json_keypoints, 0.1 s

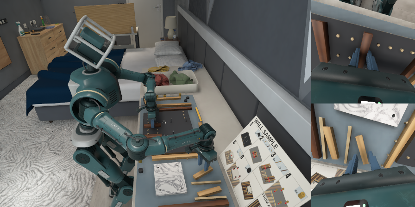R 569 -366 73, 0 0 -100, -46 89 0, 32. L 334 17 47, 0 0 -100, 1 100 0, 21. Base. Camera 352 -1030 858, 1 85 -53, 100 -4 -5
{"right": {"points": [569.4, -365.3, 193.5, 580.9, -388.6, 73.5, 556.7, -342.5, 73.5]}, "left": {"points": [333.6, 16.7, 166.9, 334.3, 37.1, 46.9, 333.9, -4.0, 47.0]}, "base": [0.0, 0.0, 0.000]}

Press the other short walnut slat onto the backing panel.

{"right": {"points": [569.1, -365.3, 194.1, 580.6, -388.6, 74.2, 556.5, -342.5, 74.1]}, "left": {"points": [333.9, 16.5, 170.9, 334.2, 26.5, 50.9, 334.0, 6.5, 50.9]}, "base": [0.0, 0.1, 0.000]}
